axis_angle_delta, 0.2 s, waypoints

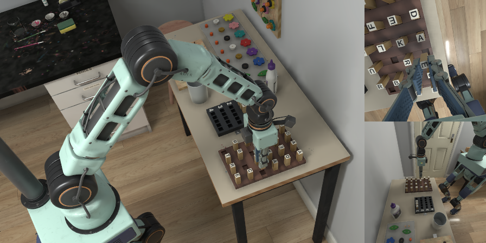R 516 -87 87, -1 0 -100, -26 -97 0, 13. Base. Camera 95 -621 1126, 23 60 -76, 83 -54 -17

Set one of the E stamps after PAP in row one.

position: 1.3 2.3 2.5; rotation: 0.00 0.00 1.00 10.0; gripper: 0.7
base: 0.0 0.0 0.0
